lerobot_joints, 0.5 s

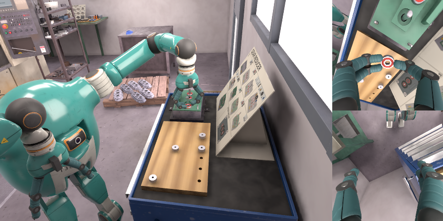R joints 109 68 -55 122 114 -103 -6, 367 -149 1073, 0 0 -100, 0 100 0, 126, tips 0 -75 146, 12 74 147, -12 74 147. L joints 119 102 -83 110 -69 96 88, 413 383 1061, 1 0 -100, 59 80 0, 21, tips 0 20 130, 12 -17 131, -12 -18 131. Torso joints 436. Base. Camera 842 -281 1534, -54 66 -52, 80 59 -8
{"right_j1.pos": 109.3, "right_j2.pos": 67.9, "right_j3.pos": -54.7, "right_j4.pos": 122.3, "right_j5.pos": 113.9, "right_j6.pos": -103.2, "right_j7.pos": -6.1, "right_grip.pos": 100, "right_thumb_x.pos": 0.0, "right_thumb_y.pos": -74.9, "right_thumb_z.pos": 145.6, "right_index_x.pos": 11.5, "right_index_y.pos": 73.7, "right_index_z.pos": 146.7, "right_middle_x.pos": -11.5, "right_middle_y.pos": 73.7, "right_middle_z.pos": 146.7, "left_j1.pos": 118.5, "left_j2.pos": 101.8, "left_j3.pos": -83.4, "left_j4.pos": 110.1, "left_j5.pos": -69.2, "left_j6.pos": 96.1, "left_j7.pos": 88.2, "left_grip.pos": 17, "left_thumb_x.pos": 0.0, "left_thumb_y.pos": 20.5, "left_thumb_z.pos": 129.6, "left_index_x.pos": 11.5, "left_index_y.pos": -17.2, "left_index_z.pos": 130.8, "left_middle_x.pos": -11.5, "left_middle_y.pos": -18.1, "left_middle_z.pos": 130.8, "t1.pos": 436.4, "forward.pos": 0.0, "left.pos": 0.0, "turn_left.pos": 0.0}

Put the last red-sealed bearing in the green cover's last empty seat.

{"right_j1.pos": 109.3, "right_j2.pos": 67.9, "right_j3.pos": -54.8, "right_j4.pos": 122.2, "right_j5.pos": 113.9, "right_j6.pos": -103.2, "right_j7.pos": -6.2, "right_grip.pos": 100, "right_thumb_x.pos": 0.0, "right_thumb_y.pos": -74.9, "right_thumb_z.pos": 145.6, "right_index_x.pos": 11.5, "right_index_y.pos": 73.6, "right_index_z.pos": 146.8, "right_middle_x.pos": -11.5, "right_middle_y.pos": 73.6, "right_middle_z.pos": 146.8, "left_j1.pos": 117.4, "left_j2.pos": 112.1, "left_j3.pos": -81.8, "left_j4.pos": 107.8, "left_j5.pos": -69.4, "left_j6.pos": 100.9, "left_j7.pos": 98.2, "left_grip.pos": 5, "left_thumb_x.pos": 0.0, "left_thumb_y.pos": 11.2, "left_thumb_z.pos": 125.0, "left_index_x.pos": 11.5, "left_index_y.pos": -10.2, "left_index_z.pos": 127.6, "left_middle_x.pos": -11.5, "left_middle_y.pos": -9.1, "left_middle_z.pos": 126.6, "t1.pos": 436.4, "forward.pos": 0.0, "left.pos": 0.0, "turn_left.pos": 0.0}
